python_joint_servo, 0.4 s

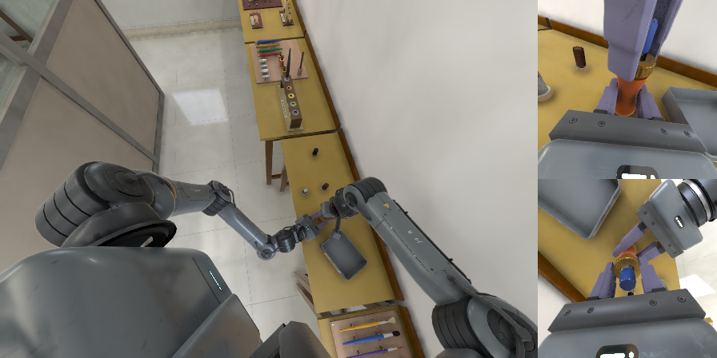R joints 79 7 -108 79 -69 -7 117, 458 -6 98, 0 0 -100, -73 69 0, 42. L joints 19 12 -94 71 68 -23 -144, 462 -6 38, 96 -16 -21, -16 -99 -1, 34. Torso joints 518. Base. Camera 195 44 825, 23 28 -93, 78 -63 0
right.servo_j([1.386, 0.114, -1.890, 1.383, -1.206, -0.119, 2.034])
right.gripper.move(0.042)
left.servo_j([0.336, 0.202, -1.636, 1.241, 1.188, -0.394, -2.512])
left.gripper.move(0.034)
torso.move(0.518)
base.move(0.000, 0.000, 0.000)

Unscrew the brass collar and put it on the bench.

right.servo_j([1.490, 0.071, -2.050, 1.417, -1.082, -0.009, 1.226])
right.gripper.move(0.033)
left.servo_j([0.336, 0.202, -1.636, 1.239, 1.188, -0.392, -2.510])
left.gripper.move(0.000)
